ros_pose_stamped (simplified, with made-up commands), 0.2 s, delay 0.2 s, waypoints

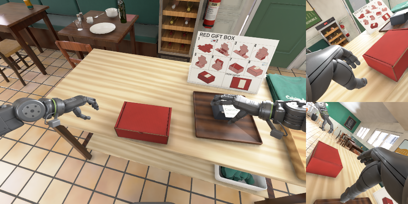R 441 -261 976, 19 51 -84, 53 67 52, 81, tips 13 -11 103, 18 90 104, 4 90 105, -10 90 102, -24 88 85. L 468 248 941, 8 -34 -94, -82 52 -26, 34, tips 13 -16 104, 17 -63 105, 3 -63 105, -11 -64 102, -23 -66 92. Base. Head 0 50. Camera 129 0 1417, 64 0 -77, 0 -100 0
right_pose: {position: {x: 0.4407, y: -0.2606, z: 0.9762}, orientation: {x: 0.293, y: 0.914, z: 0.281, w: 0.015}}
right_gripper: {position: 0.0806}
right_thumb: {thumb_x: 0.0128, thumb_y: -0.0107, thumb_z: 0.1032}
right_index: {index_x: 0.0178, index_y: 0.0896, index_z: 0.1038}
right_middle: {middle_x: 0.0038, middle_y: 0.0896, middle_z: 0.1054}
right_ring: {ring_x: -0.0104, ring_y: 0.0900, ring_z: 0.1022}
right_little: {little_x: -0.0238, little_y: 0.0883, little_z: 0.0853}
left_pose: {position: {x: 0.4677, y: 0.2482, z: 0.9405}, orientation: {x: 0.461, y: -0.869, z: 0.173, w: 0.048}}
left_gripper: {position: 0.0343}
left_thumb: {thumb_x: 0.0129, thumb_y: -0.0159, thumb_z: 0.1040}
left_index: {index_x: 0.0175, index_y: -0.0628, index_z: 0.1054}
left_middle: {middle_x: 0.0031, middle_y: -0.0628, middle_z: 0.1048}
left_ring: {ring_x: -0.0106, ring_y: -0.0637, ring_z: 0.1020}
left_little: {little_x: -0.0232, little_y: -0.0657, little_z: 0.0917}
base: {forward: 0.0000, left: 0.0000, turn_left: 0.000}
head: {pan: -0.001, tilt: 0.878}

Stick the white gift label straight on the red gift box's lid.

right_pose: {position: {x: 0.4239, y: -0.2952, z: 0.9631}, orientation: {x: 0.339, y: 0.872, z: 0.351, w: 0.028}}
right_thumb: {thumb_x: 0.0130, thumb_y: -0.0102, thumb_z: 0.1027}
right_index: {index_x: 0.0178, index_y: 0.0894, index_z: 0.1039}
right_middle: {middle_x: 0.0038, middle_y: 0.0894, middle_z: 0.1054}
right_ring: {ring_x: -0.0101, ring_y: 0.0902, ring_z: 0.1017}
right_little: {little_x: -0.0238, little_y: 0.0878, little_z: 0.0858}
left_pose: {position: {x: 0.4673, y: 0.2479, z: 0.9408}, orientation: {x: 0.461, y: -0.869, z: 0.173, w: 0.048}}
left_gripper: {position: 0.0336}
left_thumb: {thumb_x: 0.0130, thumb_y: -0.0158, thumb_z: 0.1040}
left_index: {index_x: 0.0175, index_y: -0.0629, index_z: 0.1054}
left_middle: {middle_x: 0.0037, middle_y: -0.0626, middle_z: 0.1056}
left_ring: {ring_x: -0.0106, ring_y: -0.0631, ring_z: 0.1023}
left_little: {little_x: -0.0232, little_y: -0.0654, little_z: 0.0917}
base: {forward: -0.0001, left: -0.0001, turn_left: -0.001}
